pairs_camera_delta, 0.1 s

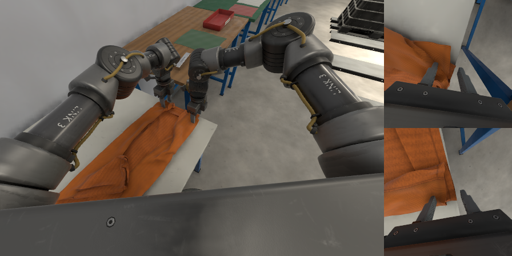R 22 -60 696, -2 56 83, 50 -71 49, 58. L -140 -142 744, -5 59 81, 49 -69 53, 48. Base. Head -5 58. Camera 572, 0 -53 -85

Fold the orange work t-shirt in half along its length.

R: position x=-1 y=+4 z=+1 rotation rx=+0.0 ry=+0.4 rz=-0.3 grip=-5 | L: position x=+0 y=+2 z=+3 rotation rx=+0.0 ry=+0.1 rz=+0.2 grip=-4 | base forward=+0 left=+0 turn_left=+0.0
